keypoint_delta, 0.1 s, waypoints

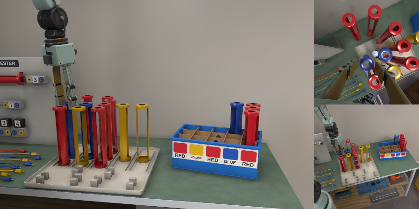R -383 258 1221, 7 100 7, 74 0 -68, 69. Base. Camera 1311, 0 22 98, 100 1 0

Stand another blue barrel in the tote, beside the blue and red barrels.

R499500499519500488485500516 B500500500
